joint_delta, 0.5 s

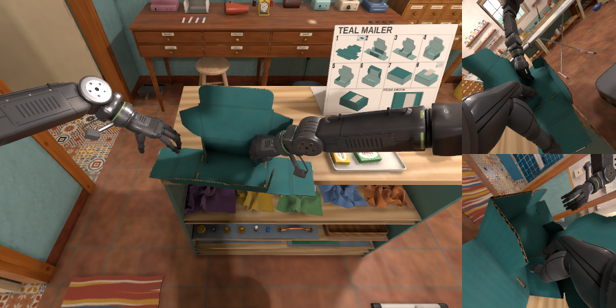R joints 95 38 -125 100 80 -15 -20, 541 -87 860, 36 -2 -93, 14 99 3, 0, tips 18 38 103, 17 47 106, 3 40 104, -10 36 99, -20 39 90. L joints 89 51 -103 83 134 -60 -77, 525 197 922, 0 -9 -100, 3 100 -9, 81, tips 13 12 103, 18 -91 104, 4 -92 104, -10 -92 101, -24 -90 84. Torso joints 712. Base. Head 0 50. Camera 130 -1 1378, 64 0 -77, 0 -100 0

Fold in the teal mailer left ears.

R494495498493504503495500t503537470i499474485m502490493r500501500l497501500 L496698483764418555556500t500500500i500500499m500500500r500500499l500501501
